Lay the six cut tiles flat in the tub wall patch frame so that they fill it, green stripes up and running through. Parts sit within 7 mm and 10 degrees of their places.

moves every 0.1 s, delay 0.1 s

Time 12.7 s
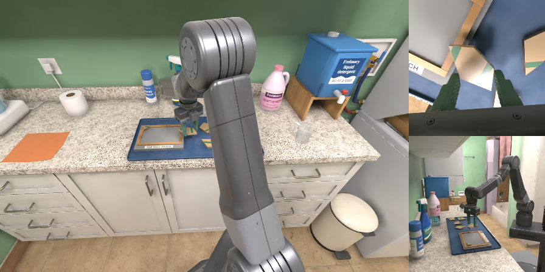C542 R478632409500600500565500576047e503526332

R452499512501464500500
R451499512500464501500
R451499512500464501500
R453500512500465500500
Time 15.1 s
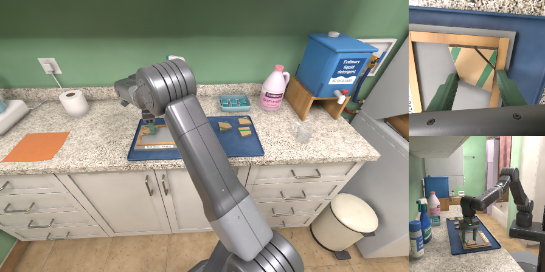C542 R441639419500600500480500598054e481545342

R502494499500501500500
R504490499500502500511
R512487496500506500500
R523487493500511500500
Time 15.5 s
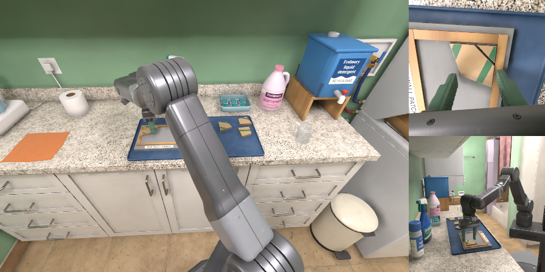C542 R445635418500600500486500599054e483542341

R536492490500518500500
R545497488500524500500
R549499486500526500500
R551499485500526500500
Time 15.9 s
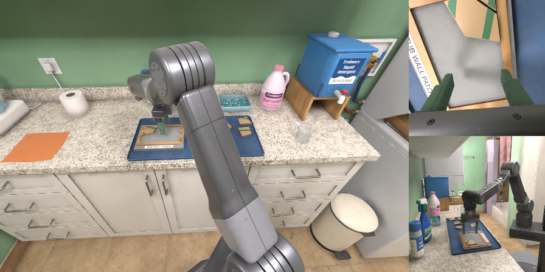C542 R462633413500600500517500598065e493533336

R551499485500526500500
R551499486500527500500
R551499486500527500500
R551499485500526500500
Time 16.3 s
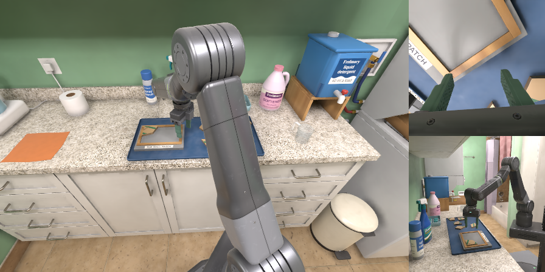C542 R484633407499600500556500583065e505525331

R549499485500525499500
R546500487500524499500
R536503490500519500500
R525506493500513500500
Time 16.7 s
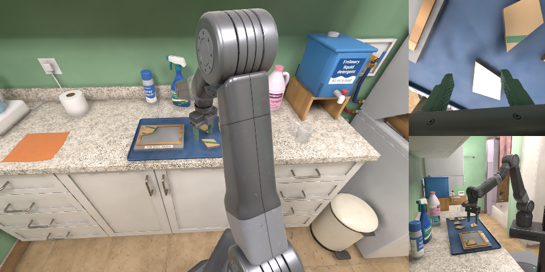C542 R504634402499600500581500559065e514520328

R513507495500507499500
R505507498
hold
hold
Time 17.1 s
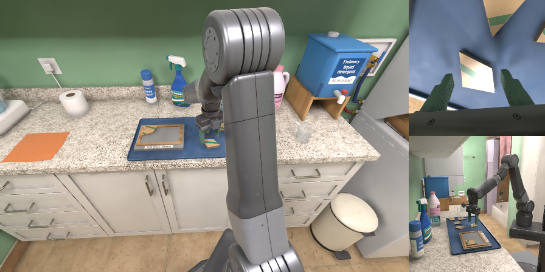C542 R507637401500600500584500554065e515521328

hold
R500504499
R500509499
R500510499
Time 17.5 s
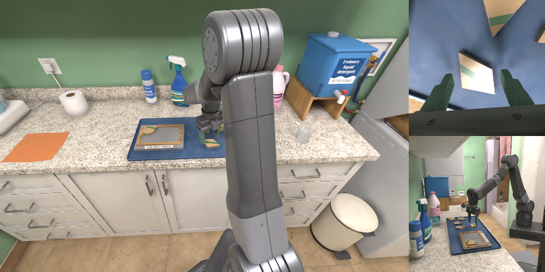C542 R507639401500600500584500554065e514521329

R501508499
R501504499
R500501499
R500500499
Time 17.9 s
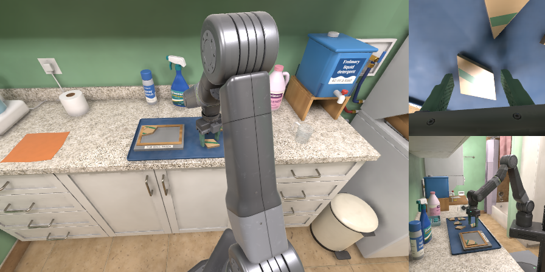C542 R507641401500600500584500554065e514522331

R500500499500500501460
R501499499500500501460
R501499499500500500460
R500499499500500500460
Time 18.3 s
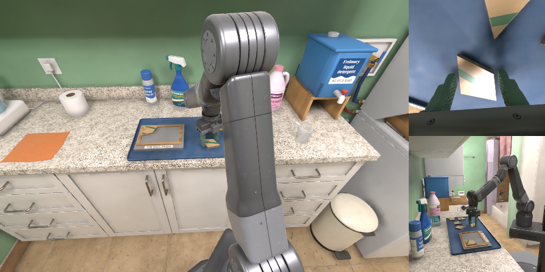C542 R507641401500600500584500554048e514522331

R500499499500500500490
R500499499500500500490
R500496499500500500490
R499491499
R494484500
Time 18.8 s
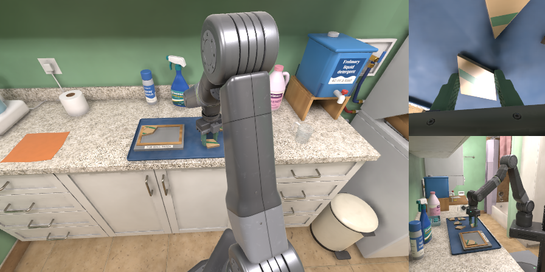C542 R507641401500600500584500554048e514521330

R485479501500502500500
R473481501500503500500
R460487502500504500500
R452493503500505500500
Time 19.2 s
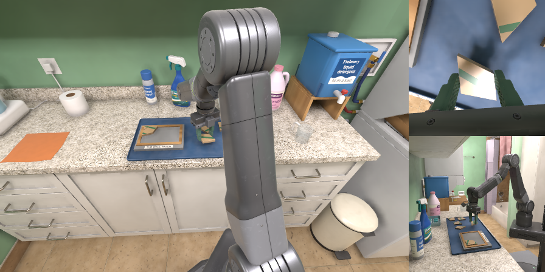C542 R495632402500600500587500550048e510521327

R449497504500505500500
R449499504500505501500
R449499504500505501500
R449499504500505501500
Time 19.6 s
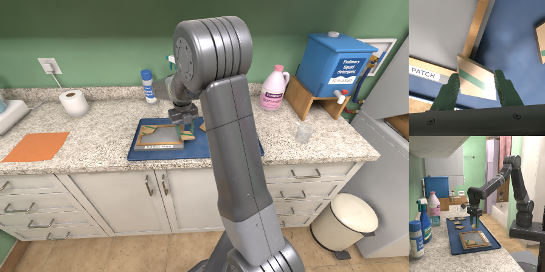C542 R475632404500600500590500544048e500525329

R451499504500505500500
R458500503500505500500
R469502502
R482504501501502501500
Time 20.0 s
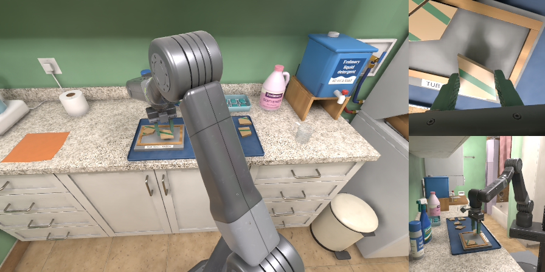C542 R454632406501600499593500537048e490531332

R493505500
R499503499
hold
hold
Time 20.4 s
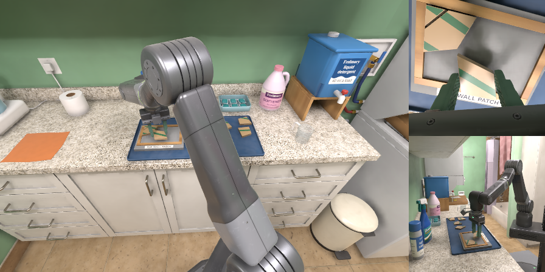C542 R451634406500600500593500536048e489532332

R501502499
R501505499
R501506500
R500506500
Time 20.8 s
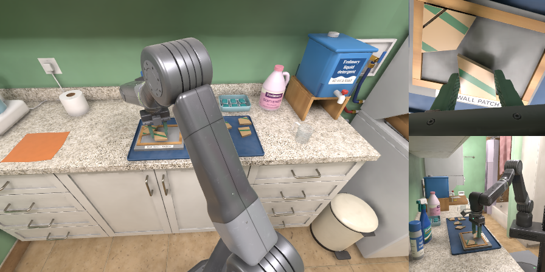C542 R452636406500600500593500536048e489533333

R501506499
R501505499
hold
R500501499500500500510
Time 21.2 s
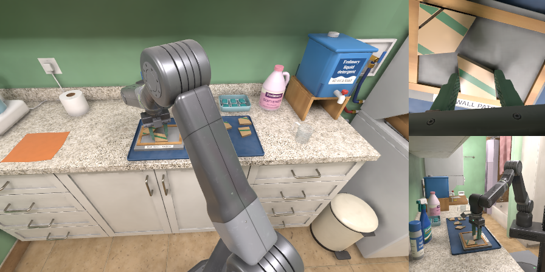C542 R452638406500600500593500536048e488533334

R500500499500500500507
hold
hold
hold
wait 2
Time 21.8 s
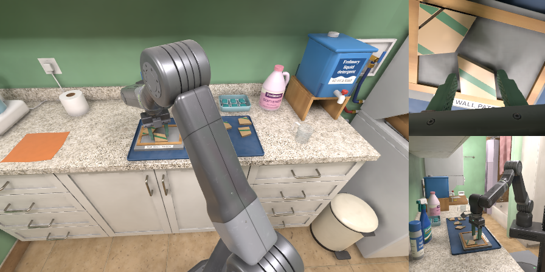C542 R451638406500600500593500536055e488533334

R502495500500501500500
R504490501500502500515
R513487503500507500500
R523488506500514500500
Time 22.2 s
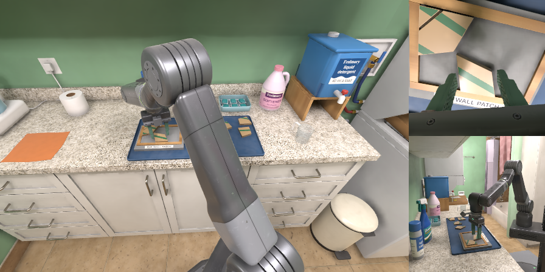C542 R455635407500600500596500528066e490532333

R535492511500522500500
R544497514500528500500
R549499515500531500500
R550499516500532500500
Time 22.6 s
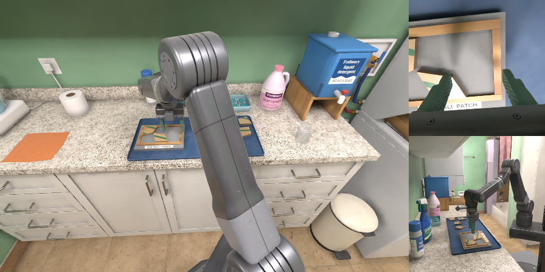C542 R474633413500600500599500485070e498530336

R550499516500532500500
R550500515500531500500
R550499515500531500500
R550499515500532499500
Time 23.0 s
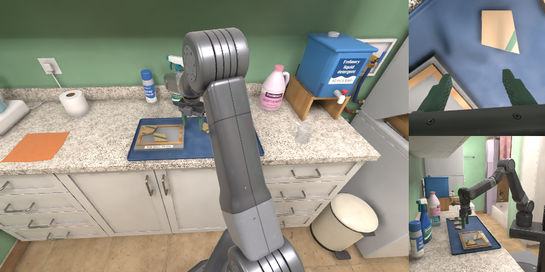C542 R494633420499600500584501445070e508529340

R550500515500532499500
R550499515500531500500
R548499515500531500500
R545500514500529499500
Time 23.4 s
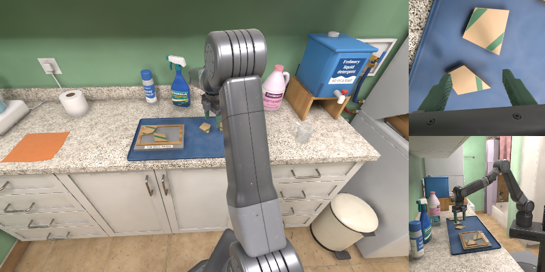C542 R516633427499600499548500412070e517531345

R535503511501522499500
R524506507501515500500
R512507503500508500500
R505507500
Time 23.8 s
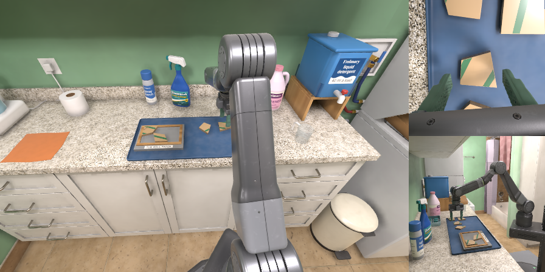C542 R527636431499600499524500403070e522534349

hold
hold
hold
hold
R499504499501501500500
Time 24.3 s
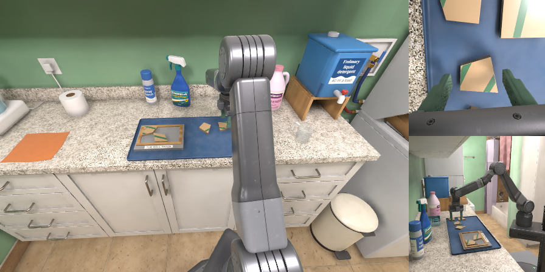C542 R527637431500600499525500403070e522534349

R499508498
R500509498
R500507499
R500504499
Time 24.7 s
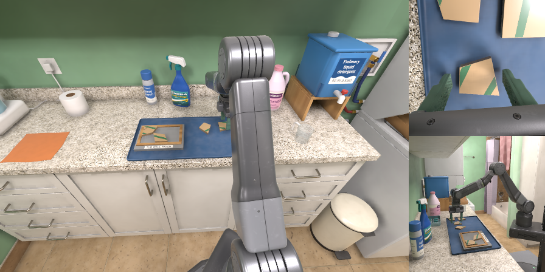C542 R527640430500600500524500403070e522535350

R500502499500500500460
R500500498500500500460
R500499498500500500460
R500499499500500500460
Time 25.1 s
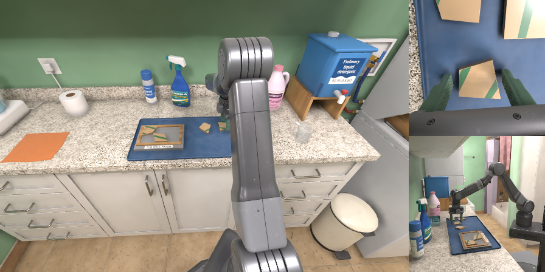C542 R527642430500600500524500403054e522535351

R501498499500500500490
R500493499500500500490
R499487498500498500490
R495482496500492500500
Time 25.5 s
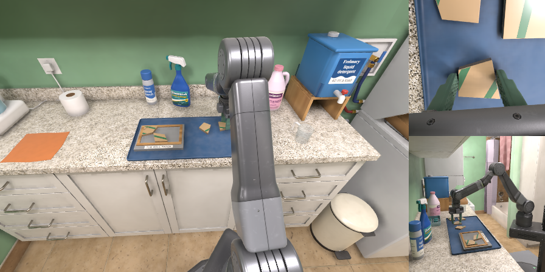C542 R527640430500600500524500403054e522535350

R490479494500485500500
R483482492501476500500
R478489490500468500500
R475494489500464500500
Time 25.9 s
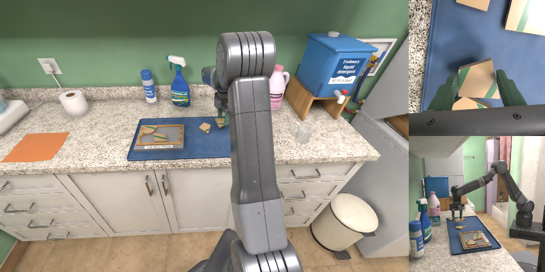C542 R521633428500600500551500414054e519531345

R474498489500463500500
R474499488500463500500
R474499488500463500500
R475498488500463500500
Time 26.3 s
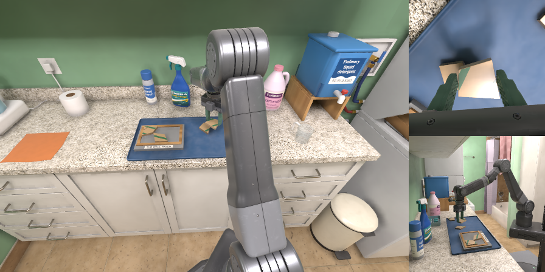C542 R509632424500600500589500455054e514529341

R475499488500463500500
R474499488500463501500
R474499489500463501500
R474499489500463500500
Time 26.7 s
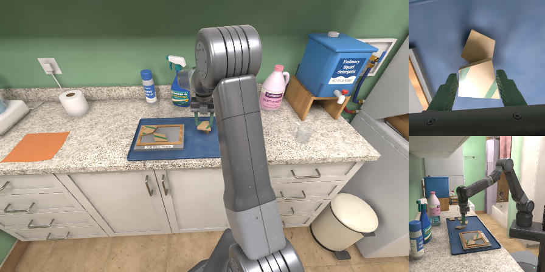C542 R498632419500600500599500511054e509528338

R475499488500463500500
R475499488500463500500
R475499489500463500500
R474499489500463500500
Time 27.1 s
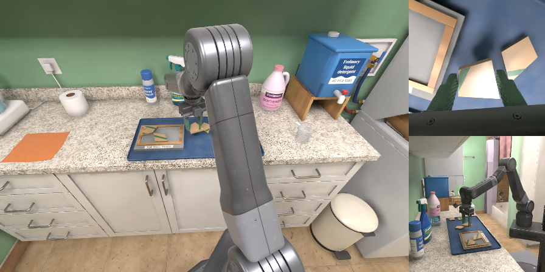C542 R485632414500600500573500568054e505527335

R474499488500463500500
R474499488500463500500
R475499489500463500500
R476499489500464500500
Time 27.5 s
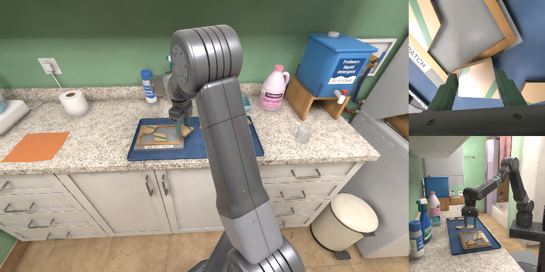C542 R473632409500600500524500597054e500527333

R477499490500466501500
R482501492500473501500
R488503494500482500500
R494504496500490500500
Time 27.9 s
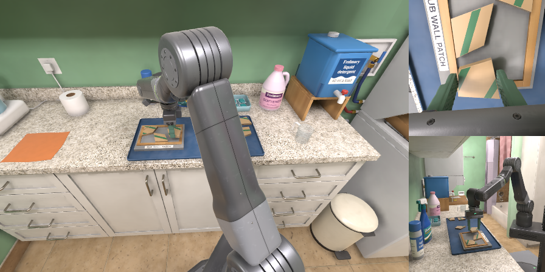C542 R465633406500600500486500599054e496528331

R499504498
hold
R501500500
hold
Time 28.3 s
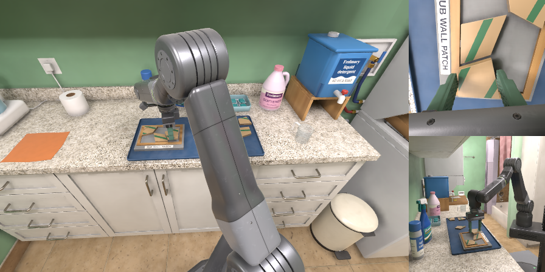C542 R464634406500600500480500598054e495528332

hold
R501502499
R501505499
R501506499
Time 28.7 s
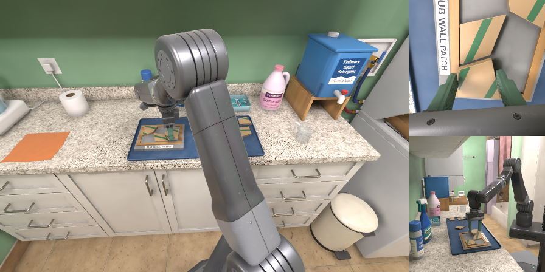C542 R465636406500600500480500598054e495529332

R501506499
R501505499
R500504500
R500502500
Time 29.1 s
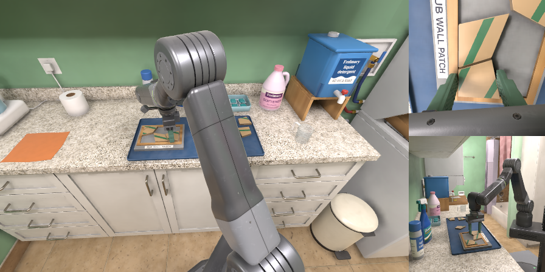C542 R464638406500600500480500598054e495530333

R501501499500499500510
R501500499500499500507
R501500499500500500500
hold
